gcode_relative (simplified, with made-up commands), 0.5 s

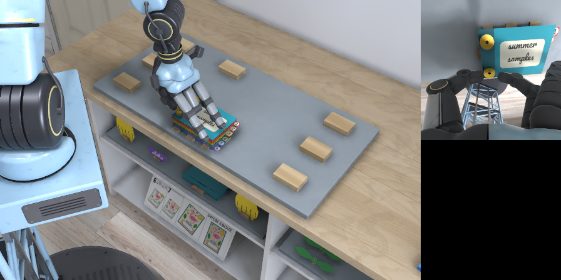R 402 201 69, 7 -3 -100, 43 -90 6, 27, tips 0 -26 158, 30 122 159, 0 24 160, -30 125 157. Camera 183 -741 973, 21 66 -72, 95 -31 0

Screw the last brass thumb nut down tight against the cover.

G91 G1 X2.8 Y0.7 Z0.0 A-2.4 B2.0 C55.0 S26.6
